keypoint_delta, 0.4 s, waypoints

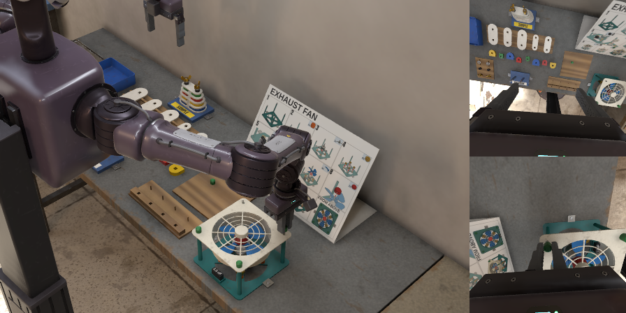R 119 1304 1238, 0 100 0, -74 0 -68, 15. L -202 985 1672, 0 100 0, 73 0 -68, 110. Base. Camera 1452, -1 65 76, 100 1 0

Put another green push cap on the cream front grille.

R499506500490499490511499510 L500500500 B500500500
